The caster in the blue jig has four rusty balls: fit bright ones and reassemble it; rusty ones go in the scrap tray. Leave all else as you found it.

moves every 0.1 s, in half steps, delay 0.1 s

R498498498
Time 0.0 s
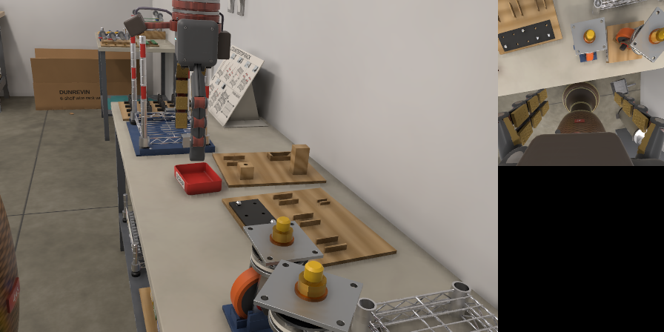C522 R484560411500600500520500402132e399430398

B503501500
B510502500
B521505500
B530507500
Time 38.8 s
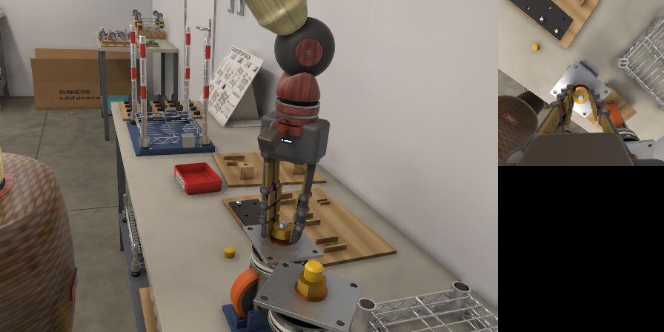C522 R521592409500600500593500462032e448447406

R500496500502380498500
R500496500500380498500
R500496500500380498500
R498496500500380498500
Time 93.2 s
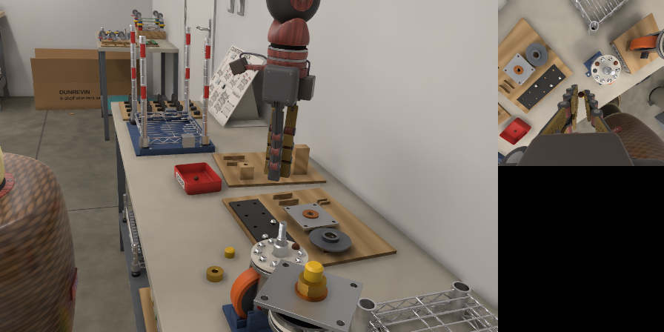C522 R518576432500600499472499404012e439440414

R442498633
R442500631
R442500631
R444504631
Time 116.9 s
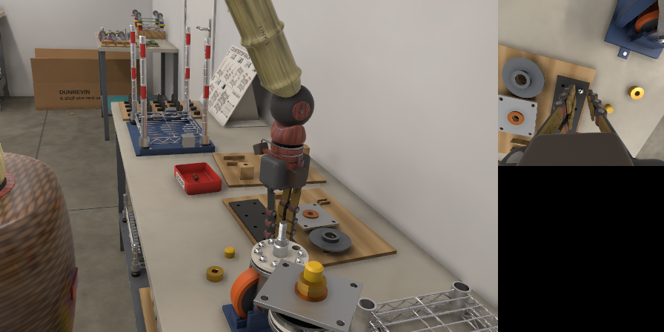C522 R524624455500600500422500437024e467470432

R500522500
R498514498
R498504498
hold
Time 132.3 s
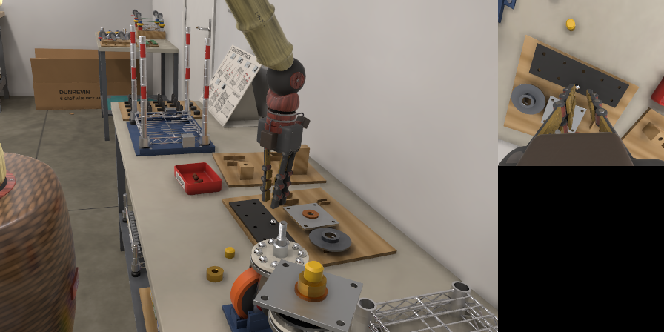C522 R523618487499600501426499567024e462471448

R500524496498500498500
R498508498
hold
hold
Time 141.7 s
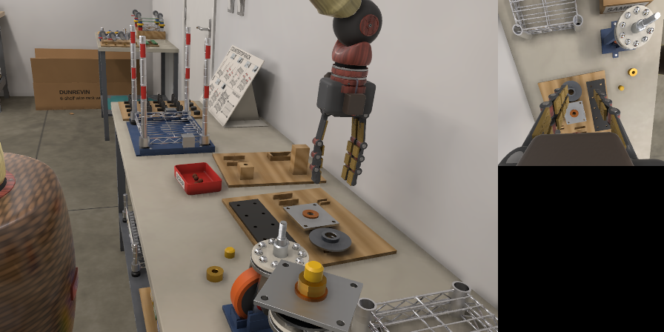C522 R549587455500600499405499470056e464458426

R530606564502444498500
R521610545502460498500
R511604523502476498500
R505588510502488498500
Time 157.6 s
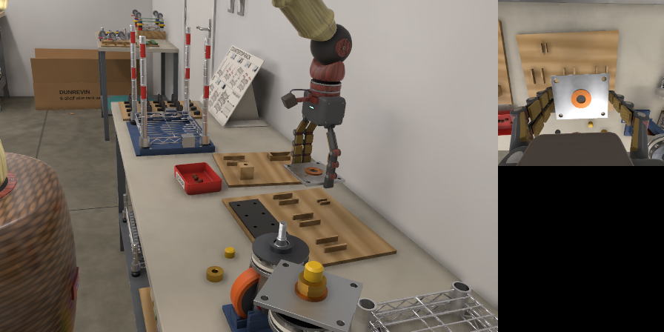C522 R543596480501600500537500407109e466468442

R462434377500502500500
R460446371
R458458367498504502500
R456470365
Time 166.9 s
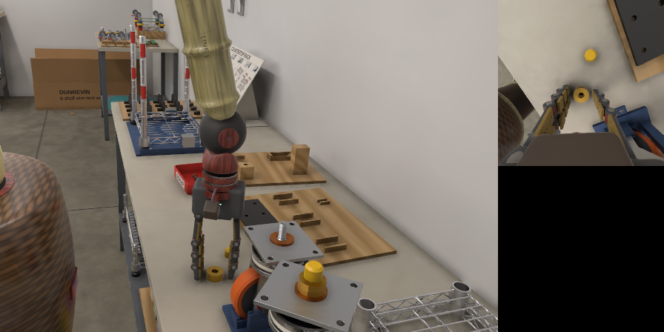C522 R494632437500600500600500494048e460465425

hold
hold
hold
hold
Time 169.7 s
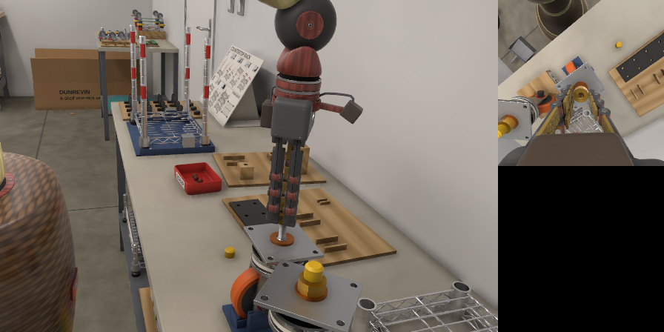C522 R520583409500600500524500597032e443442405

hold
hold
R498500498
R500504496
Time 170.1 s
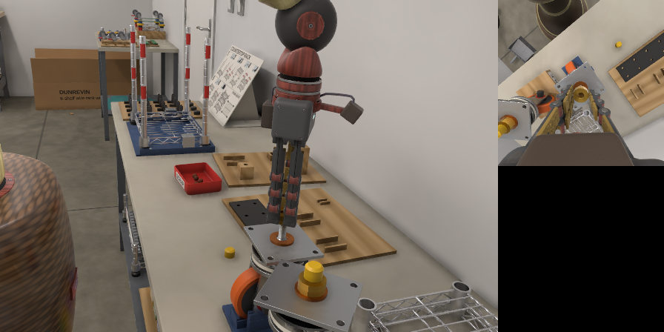C522 R521583410500600500524500597032e444442405

R500508498
R500510498
R498514500
R498520498
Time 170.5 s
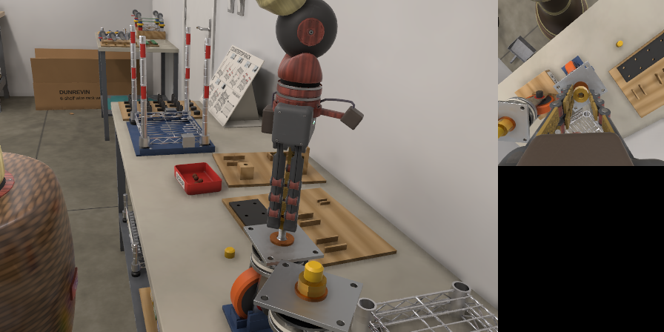C522 R521586409500600500524500597032e445443405

R498518498
R498514498500508500500
R498506500500548500500
R498500498498594500500
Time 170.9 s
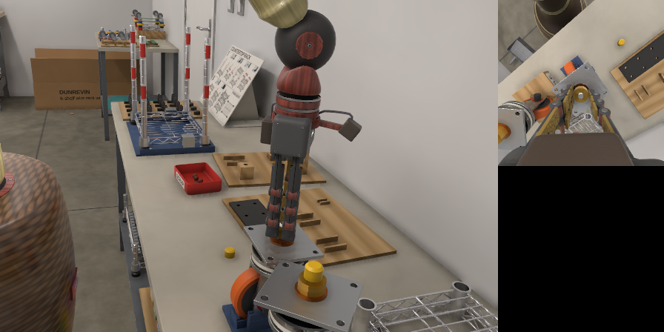C522 R521589409500600500526500597032e447445405

R500500498500622500500
R500500498500628500500
R498500498500628500500
R498500498500628500500
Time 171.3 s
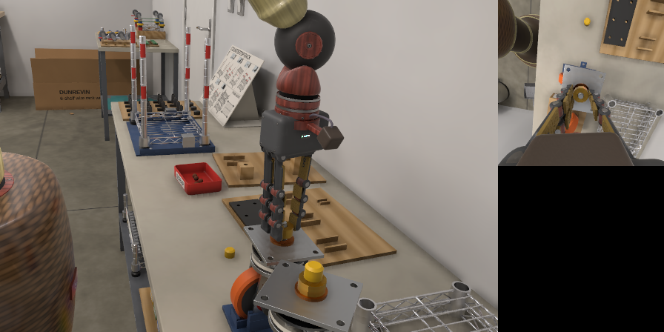C522 R521590409500600500589500545032e448445406

R498500500500628500500
R500500500500628500500
R500500500500628500500
R500500500500628500500
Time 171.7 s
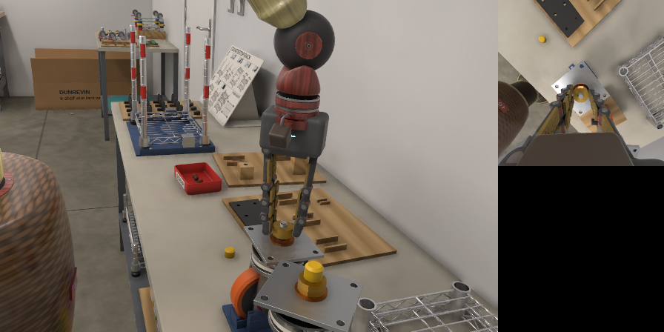C522 R521590409500600500592500460032e448445406

R500500500500628500500
R500500500500628500500
R500500500500630500500
R500500500500630500500
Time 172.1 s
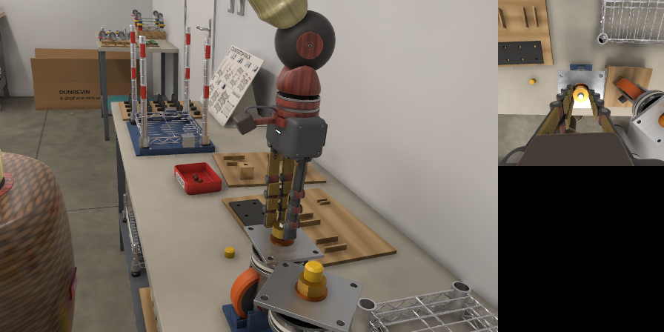C522 R521590409500600499528500404032e448445406

R500500500500628498500
R500500500500628498500
R500500500500628498500
R500500500500628500500
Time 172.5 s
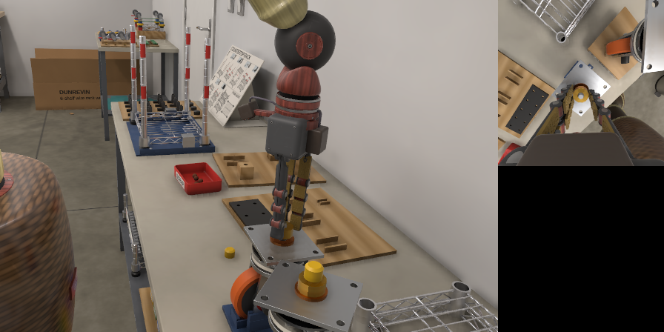C522 R521590409500600500444500417032e448445406

R500500500500628500500
R500500500500630500500
R500500500500630500500
R500500500500628500500
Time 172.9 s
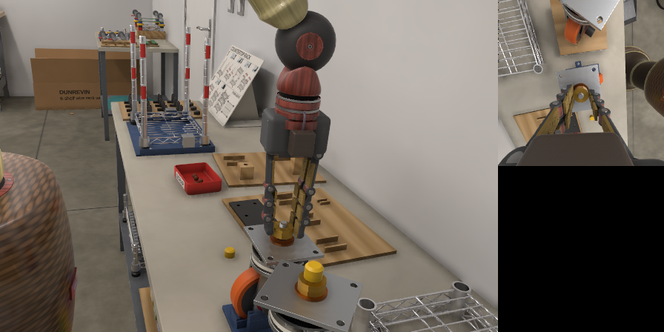C522 R521590409500600500400500491032e448445406

R500500500500628500500
R500500500498628500500
R500500498500628500500
R500500498500620500500
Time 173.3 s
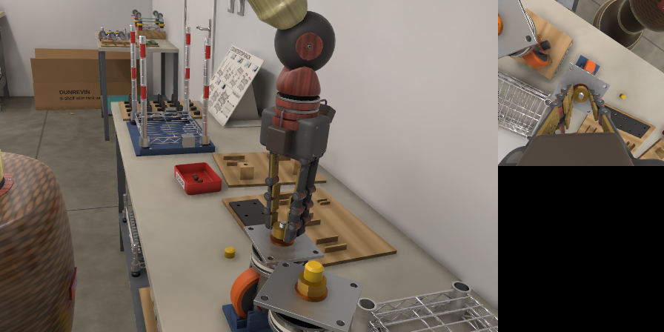C522 R521590409500600500430500571032e448445406

R500500498500580500500
R500500498500534500500
hold
hold
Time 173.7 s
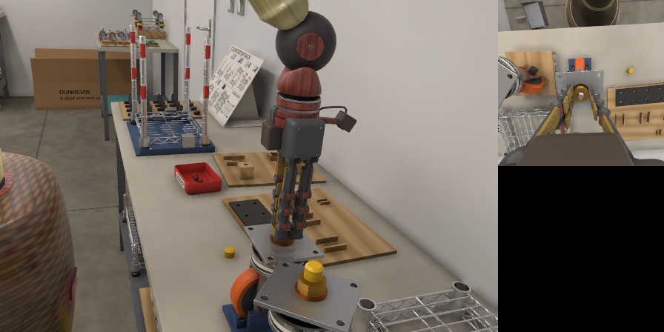C522 R521590409500600500468500595032e448446406

R498496498
hold
hold
hold
hold
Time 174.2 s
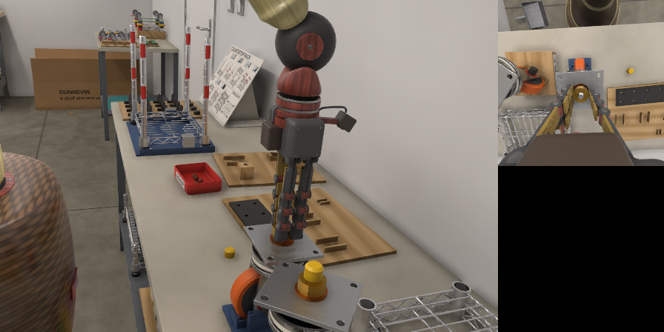C522 R521590409500600500468500595032e448445406

hold
hold
hold
R498496498500500500510
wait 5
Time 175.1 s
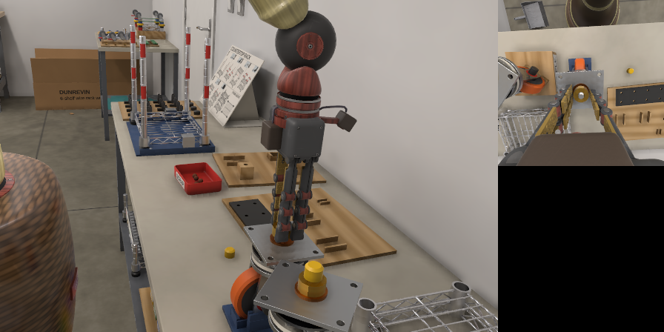C522 R521590409500600500468500595041e448445406

R498498500
R498498500500470498500
R498500500500422498500
R498500500500386500500
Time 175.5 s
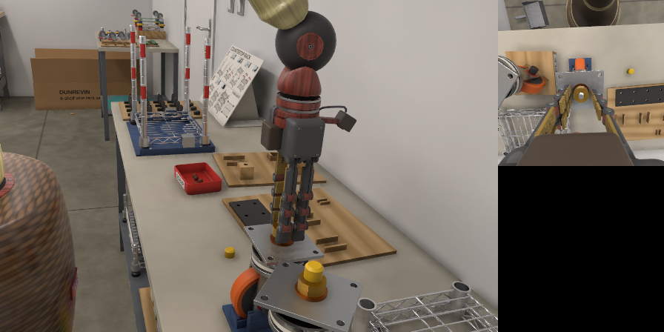C522 R521590409500600500463500593042e448445406

R498500500500374500500
R500498498500372500500
R498496498500372500500
R498496498500374500500
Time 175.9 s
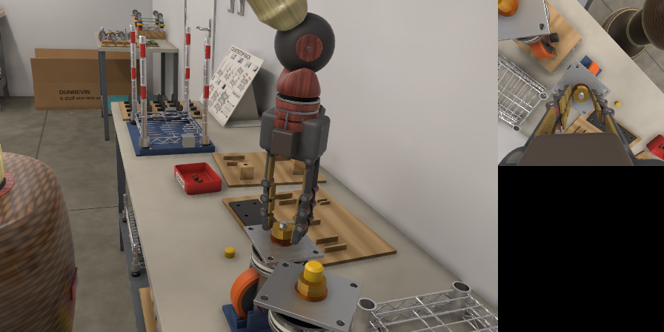C522 R521590409500600500406500535042e448446406

R498496500502374500500
R498496500502372500500
R498496498500372500500
R498498498500372500500
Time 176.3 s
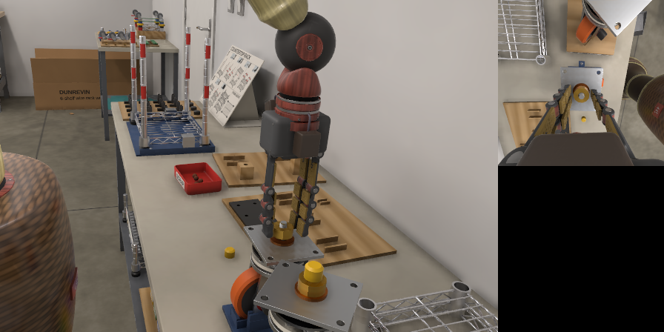C522 R521590409500600500413500450042e448446406

R498498498500372500500
R498498500500372500500
R498496500500372498500
R498496500502374500500
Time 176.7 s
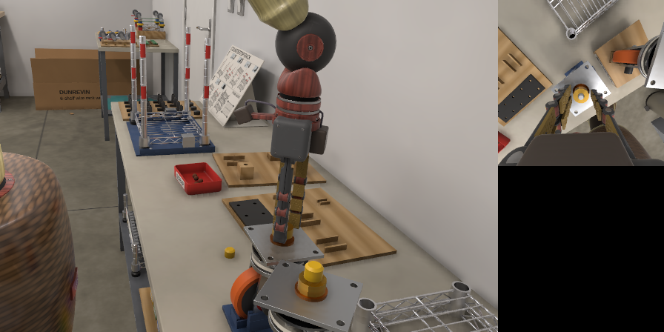C522 R521590409500600500484500401042e448446406

R498496498500374500500
R498498498500372500500
R498498498500372498500
R498496500500372500500
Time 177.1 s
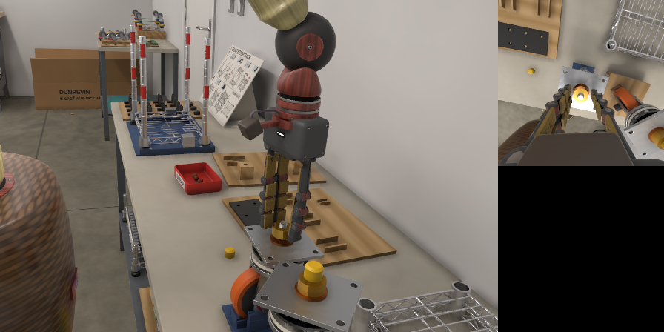C522 R521590409500600500557500418042e448446406

R498496500500372500500
R498496500500372500500
R498498498502374500500
R498496498502404500500
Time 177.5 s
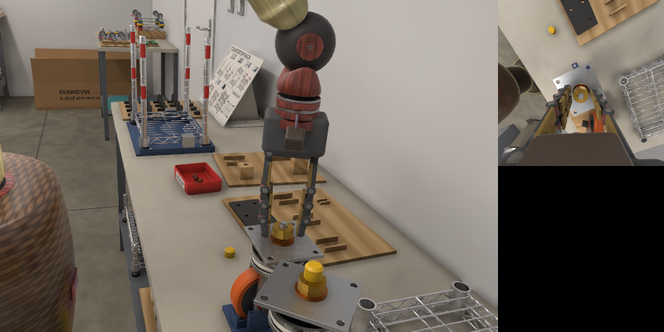C522 R521590409500600500600500504042e448446406

R498496498500450500500
hold
hold
R498498500500502498485
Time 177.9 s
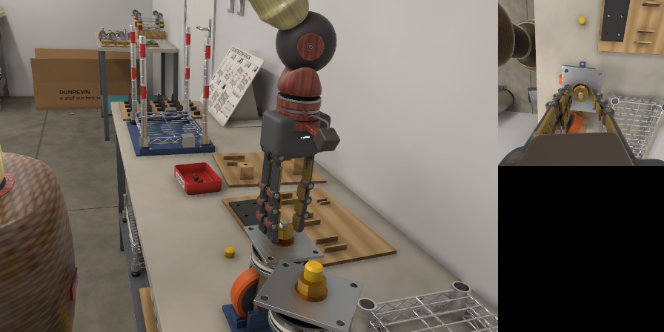C522 R521590409500600500589500547042e448446406

hold
hold
hold
hold
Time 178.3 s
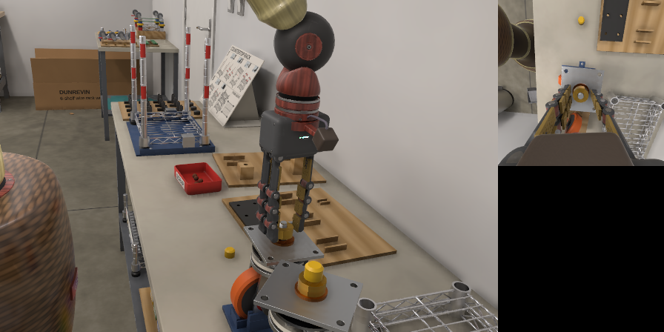C522 R521590409500600500589500546042e447445406

hold
hold
hold
R498496500500500500494
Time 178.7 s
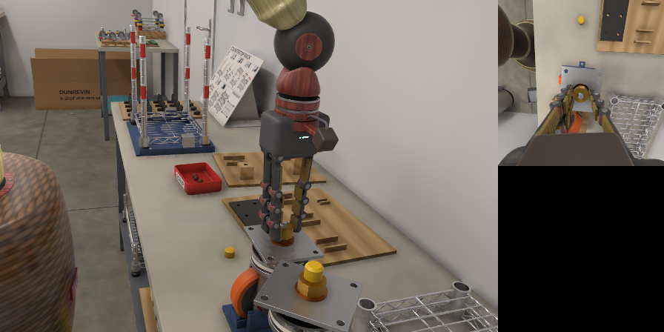C522 R521590409500600500589500546032e447445406

R498496500500530500500
R498496500500578500500
R498498500500614500500
R498498500500626500500
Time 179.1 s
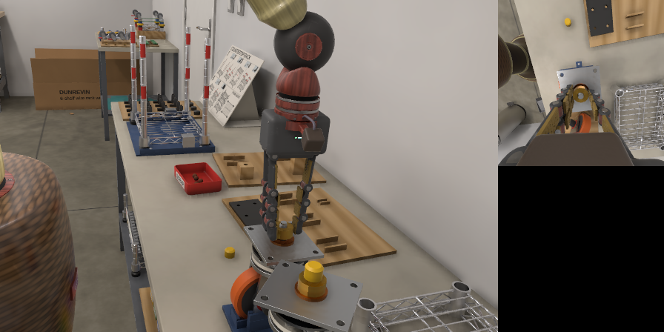C522 R521590409500600500599500514032e447445406

R498498500502628500500
R498498500502628500500
R500496500500628500500
R500496500500628500500
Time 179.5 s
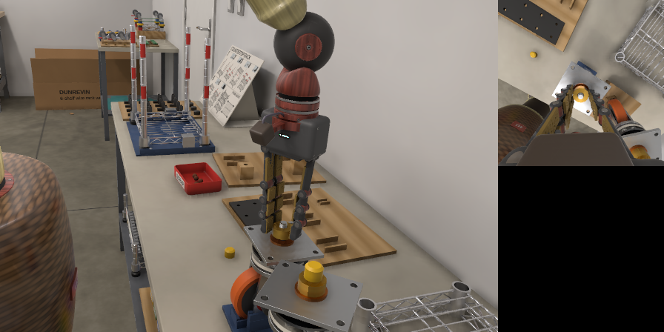C522 R521590409500600500574500432032e447446406

R500496500500628500500
R500496500500628500500
R500496500500628500500
R500496500500628498500
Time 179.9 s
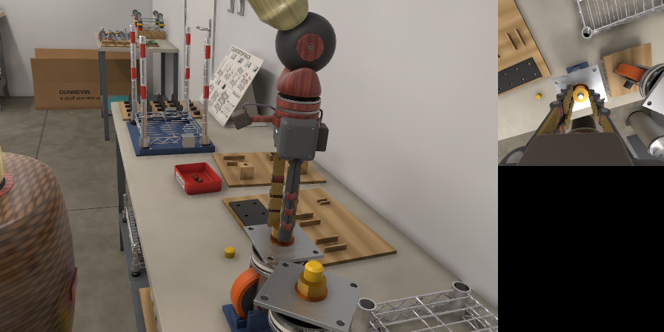C522 R521590409499600500494500400032e448446406

R500496500500628498500
R500496500500628498500
R500496500500628500500
R500496500500628500500
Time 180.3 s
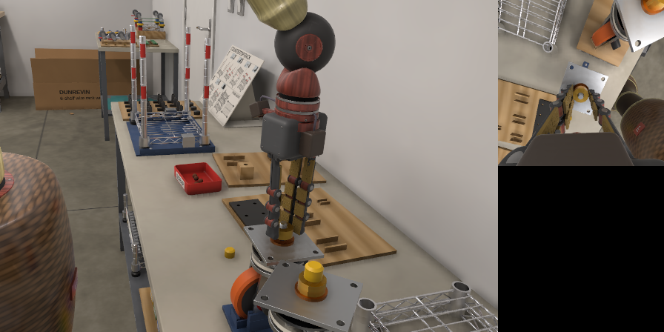C522 R521590409500600500419500442032e448446406

R500496500500628500500
R500496500498628500500
R500496500498626500500
R500496500500626500500
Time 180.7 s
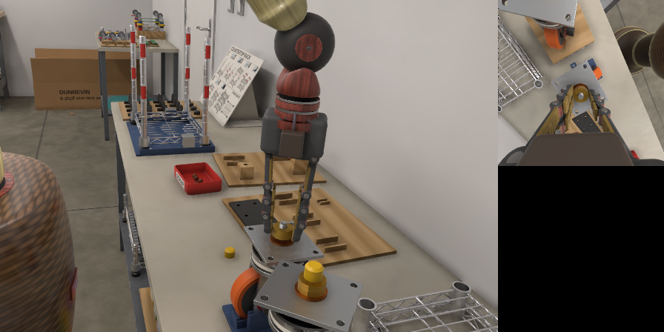C522 R521590409500600500403500526032e448446406

R500496498500628500500
R500496498500628500500
R500496498500598500500
R500496498500550498500
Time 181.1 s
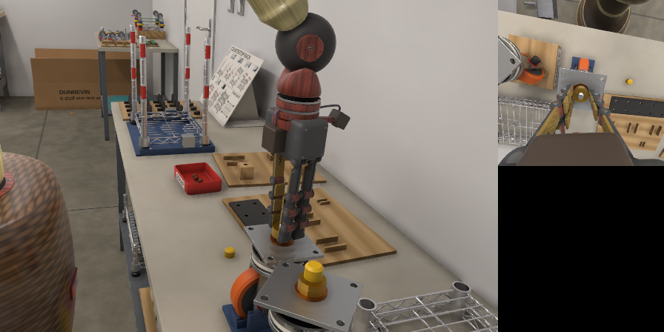C522 R521590409500600500457500590032e448446406

hold
hold
R500496498500500500510
hold
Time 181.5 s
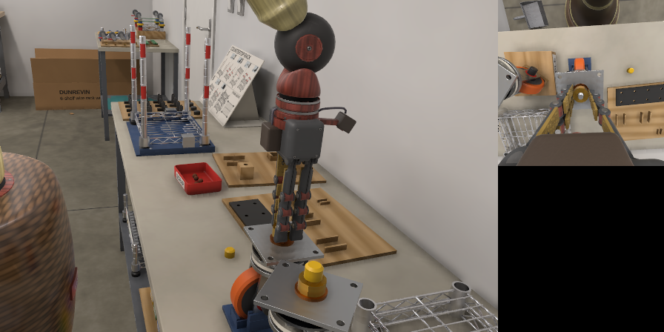C522 R521590409500600500469500595032e448446406

hold
hold
hold
hold
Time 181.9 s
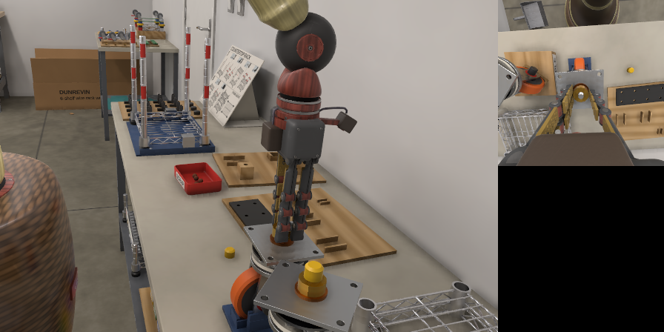C522 R521590409500600500469500595037e448446406

R496498500500498500500
R496498500500468500500
R496498500500422500500
R498496498500386500500
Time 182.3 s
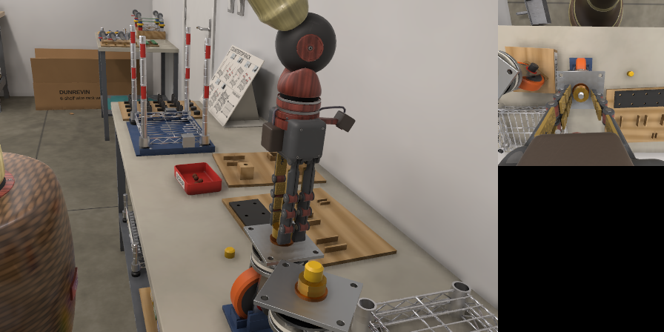C522 R521590409500600500456500590042e448446406

R498496498500374498500
R498496500502372498500
R496498500502372500500
R498498498500372500500
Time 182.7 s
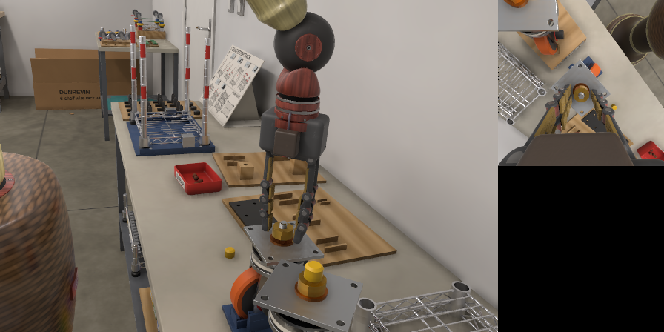C522 R521590409500600500403500525042e447446406

R500498498500372500500
R498496500500372500500
R498496500500374500500
R498496498500374498500
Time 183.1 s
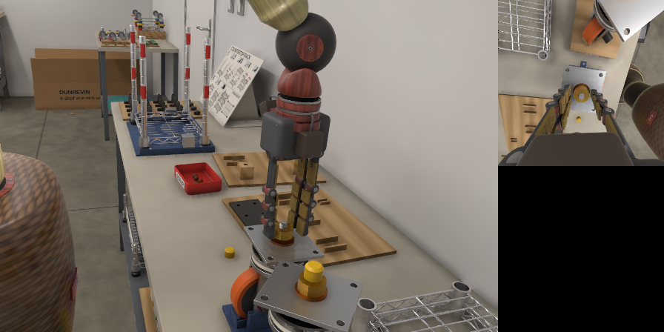C522 R521590409500600500414500450042e448446406

R498498498500372500500
R498498498500372500500
R498498500500372500500
R498496500502372500500
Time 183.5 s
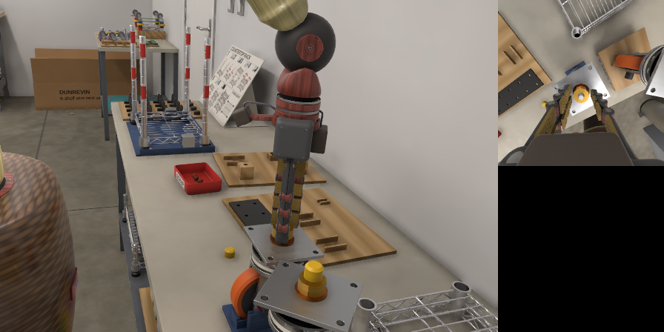C522 R521590409500600500495500400042e448446406

R498496500500372500500
R498496498500374498500
R498498498500374498500
R498498498500372500500
